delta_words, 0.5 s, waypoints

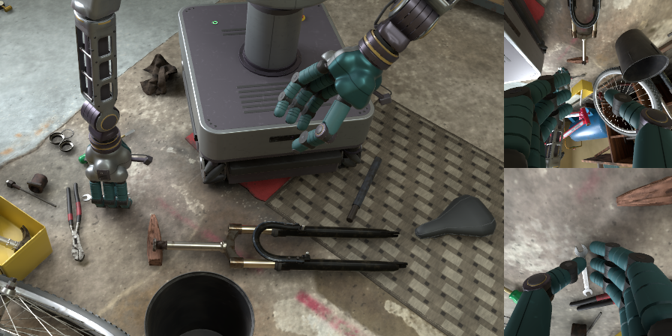R -324 1372 1029, 0 100 0, -3 0 -100, 7, tips 0 -18 231, 37 16 235, 0 17 234, -37 17 235. L 169 900 888, -56 81 -14, 9 -11 -99, 70, tips 0 50 232, 37 -48 235, 0 -48 235, -37 -47 234. Camera 1402, 5 76 65, 100 -7 0

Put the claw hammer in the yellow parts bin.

R right 4 down 2 near 3 cw 1 open 2t500497501i500501499m500500500r500500500 L right 0 open 1t500500500i500500500m500500500r500500500
